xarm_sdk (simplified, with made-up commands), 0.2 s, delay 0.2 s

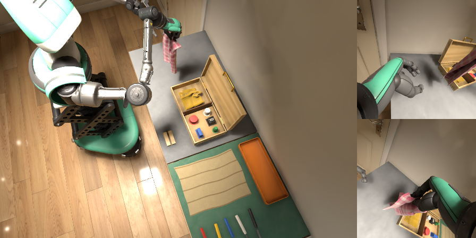R 562 -66 336, 1 -2 -100, 100 9 1, 0, tips 12 39 124, 24 46 124, 5 51 125, -10 43 56, -22 42 51. L 546 125 167, 0 -79 -61, -100 0 0, 32, tips 15 -24 124, 23 -71 126, 6 -70 126, -10 -40 67, -21 -39 60. Base. Camera 311 -826 1230, 13 35 -93, 94 -34 0
right.set_servo_cartesian([561.8, -65.6, 336.0, 179.5, 1.1, 95.1])
right.set_gripper_position(0)
right.move_thumb(12.3, 39.0, 123.9)
right.move_index(23.8, 46.4, 124.4)
right.move_middle(4.7, 51.4, 124.7)
right.move_ring(-10.3, 43.1, 56.1)
right.move_little(-22.0, 41.7, 51.0)
left.set_servo_cartesian([545.6, 125.0, 167.3, 179.9, -52.3, -90.2])
left.set_gripper_position(283)
left.move_thumb(15.4, -23.5, 124.0)
left.move_index(23.5, -70.5, 125.6)
left.move_middle(6.3, -70.4, 125.7)
left.move_ring(-9.9, -40.2, 66.6)
left.move_little(-21.3, -38.9, 59.8)
base.move(0.0, 0.0, 0.0)

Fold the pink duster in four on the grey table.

right.set_servo_cartesian([562.1, -65.4, 335.6, 179.5, 1.1, 95.1])
right.set_gripper_position(2)
right.move_thumb(19.0, 73.0, 106.4)
right.move_index(17.0, 30.3, 116.4)
right.move_middle(5.0, 36.1, 115.5)
right.move_ring(-10.7, 42.5, 55.9)
right.move_little(-21.6, 41.6, 51.2)
left.set_servo_cartesian([545.9, 125.1, 167.1, 179.9, -52.3, -90.2])
left.set_gripper_position(288)
left.move_thumb(15.5, -23.3, 124.0)
left.move_index(23.4, -70.8, 124.9)
left.move_middle(6.2, -71.1, 125.7)
left.move_ring(-9.9, -40.2, 66.7)
left.move_little(-20.6, -38.9, 59.3)
